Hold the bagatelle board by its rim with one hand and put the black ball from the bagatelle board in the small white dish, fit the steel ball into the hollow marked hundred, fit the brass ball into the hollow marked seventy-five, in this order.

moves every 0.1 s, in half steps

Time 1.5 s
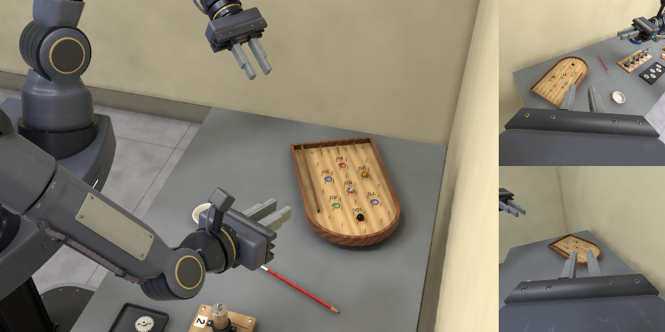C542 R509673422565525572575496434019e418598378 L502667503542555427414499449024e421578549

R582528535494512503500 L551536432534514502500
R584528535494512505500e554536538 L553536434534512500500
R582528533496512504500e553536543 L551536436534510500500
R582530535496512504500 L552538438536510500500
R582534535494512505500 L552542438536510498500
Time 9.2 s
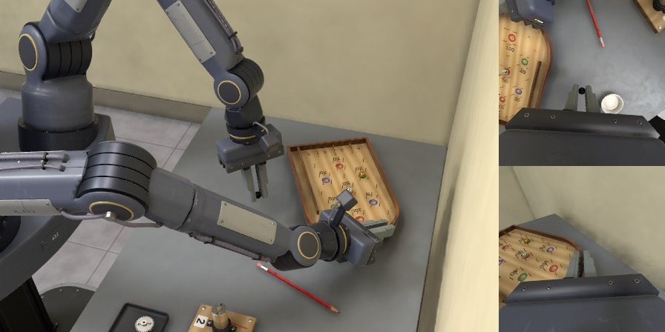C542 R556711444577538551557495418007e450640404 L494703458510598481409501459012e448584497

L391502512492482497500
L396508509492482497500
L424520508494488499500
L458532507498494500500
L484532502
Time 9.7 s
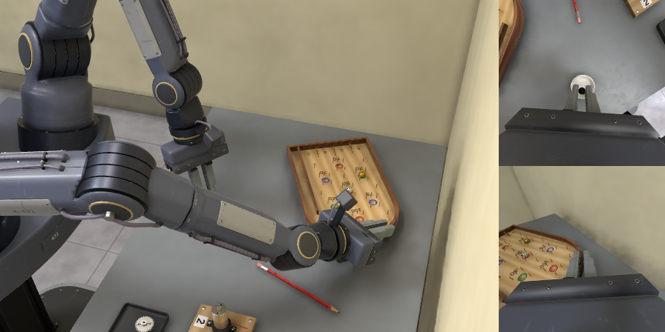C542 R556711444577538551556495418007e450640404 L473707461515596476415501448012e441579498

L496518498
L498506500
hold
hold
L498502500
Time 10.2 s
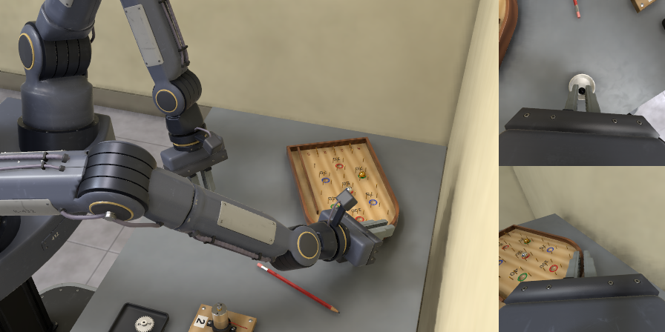C542 R556711444577538551557495418007e450640404 L472710461515596476415500448012e443581496

L498516498
L498530498498500500500
L500536498
L500532498
L498520498
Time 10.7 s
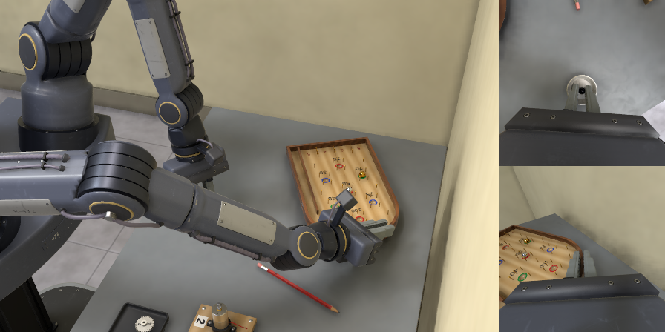C542 R556711444577538551557495418007e450640404 L472717460515596476415500448012e450586494

L498508500
L498502500
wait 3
L498498500500500500505
hold
hold
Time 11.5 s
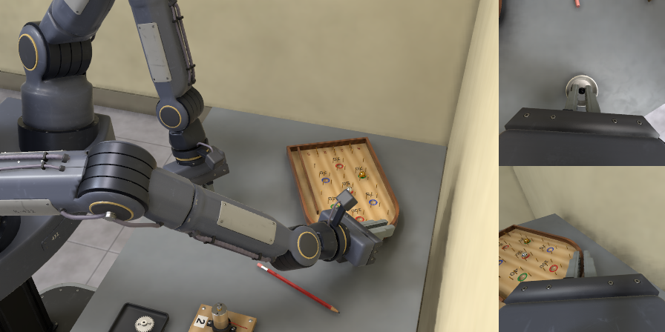C542 R556711444577538551557495418007e450640404 L472718460515596476415500448012e451587494

hold
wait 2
L498494500
L498484500
L498470500
L498456500
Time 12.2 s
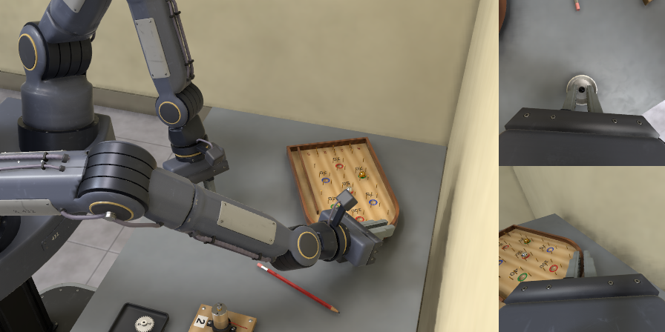C542 R556711444577538551557495418007e450640404 L472715460515596475415500448017e448585495

L512446503502502500500
L535438506504508502500e467474534
L564448511506512501500
L585474519508514503500
L597494520508518503500
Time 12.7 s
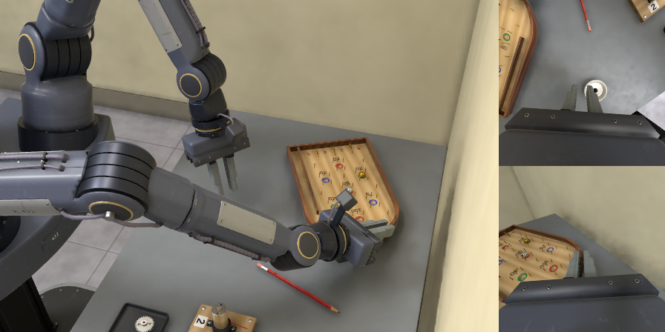C542 R556711444577538551557495418007e450640404 L485703463512597478411500454017e444580502

L599500519508518503500
L601500519510518503500
L597500520510518503500
L597500520508518501500
L601498519508518501500
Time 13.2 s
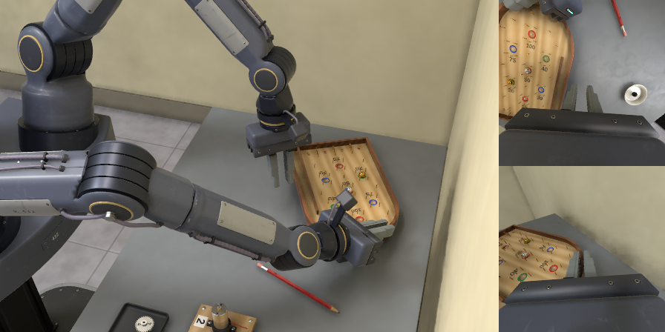C542 R556711444577538551557495418007e450640404 L512703468505599485405501470017e457591502

L599498519508518503500
L597498520510518503500
L593502518508516501500
L588506517508516501500
L566514513506512499500
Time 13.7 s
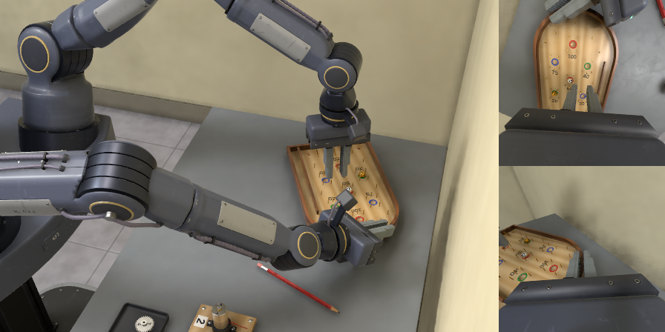C542 R556711444577538551557495418007e450640404 L537704473500600493401499486017e471608499

L537522508504506500500
L514522502
L504514500
L500506498
hold
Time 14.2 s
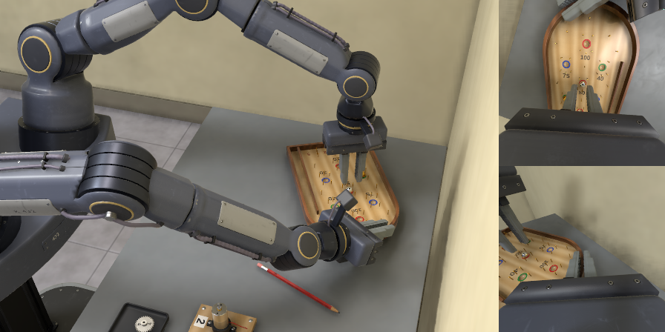C542 R556711444577538551557495418007e450640404 L543709474500600495401499488017e475615498

hold
hold
L498514498500502498506
L498530498
L498534498
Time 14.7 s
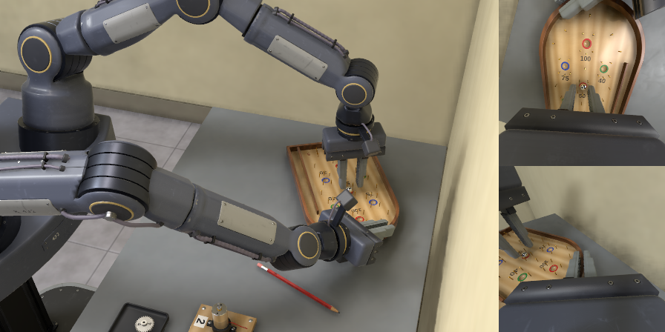C542 R556711444577538551557495418007e450640404 L543713473501600495401500489023e475617497

L498526498
L498514498
L496506500
L496502500e505508506
hold
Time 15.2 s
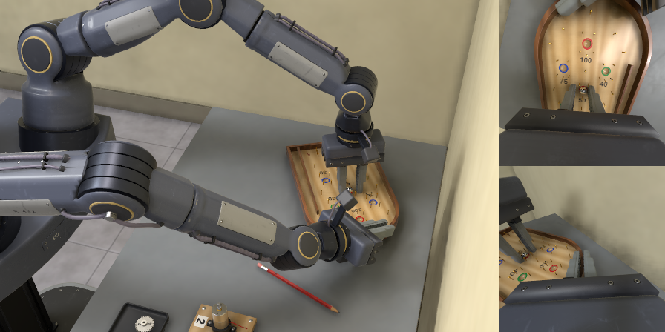C542 R556711444577538551557495418007e450640404 L543716473501600494401500489023e476619497

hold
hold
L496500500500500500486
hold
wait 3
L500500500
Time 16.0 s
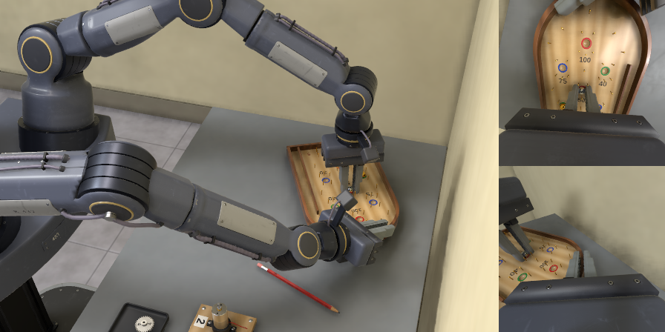C542 R556711444577538551557495418007e450640404 L542716473501600494401500489012e476619498

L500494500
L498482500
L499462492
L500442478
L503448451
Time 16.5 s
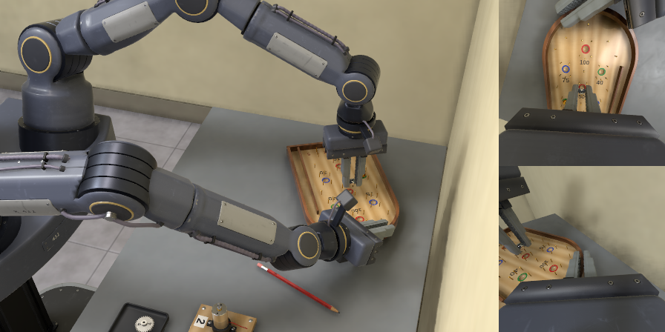C542 R556711444577538551557495418007e450640404 L543709471501600494401500489013e475616497

L505478421
L507502415
L505504431500502500506
L502502460
L500500478
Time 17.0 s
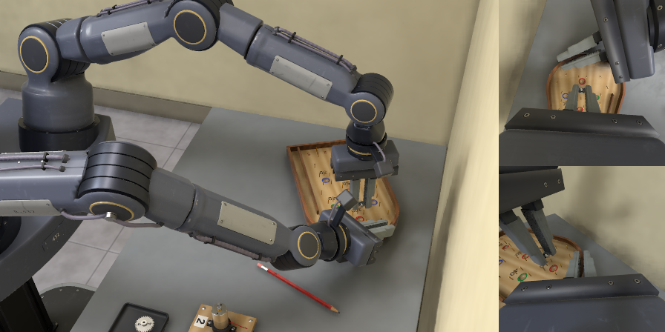C542 R556711444577538551557495418007e450640404 L545707454501600495401500490012e475624487

L499500492
hold
hold
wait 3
L498514500500498500500
L498530500
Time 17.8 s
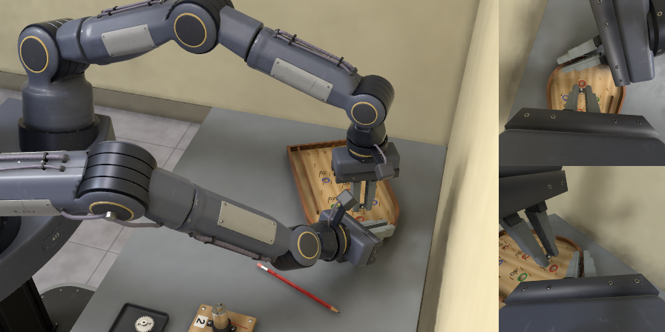C542 R556711444577538551557495418007e450640404 L545708453501600494401500489012e476625486

L496536500502498500500
L496526498
L498514498
L498506498
hold
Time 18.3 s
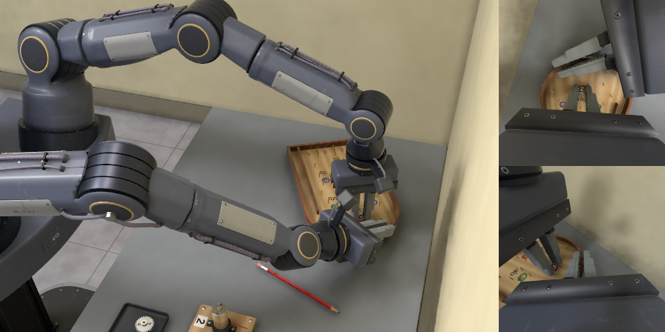C542 R556711444577538551557495418007e450640404 L545715453501600495401500489012e477629485

L496500500
hold
hold
L498500500500500500511
hold
